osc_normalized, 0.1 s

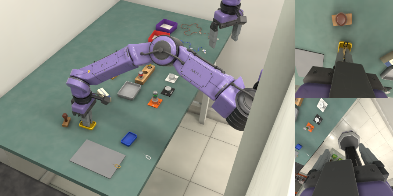R 421 52 1083, 0 0 -100, 0 -100 0, 94. L 502 599 823, 0 0 -100, 66 -75 0, 8. Camera -365 784 1747, 65 -34 -68, -46 -89 0

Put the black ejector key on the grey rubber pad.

[0.000, 0.000, 0.000, 0.000, 0.000, 0.000, -1.00, 0.002, 0.000, -0.005, 0.000, 0.000, 0.000, 0.81]
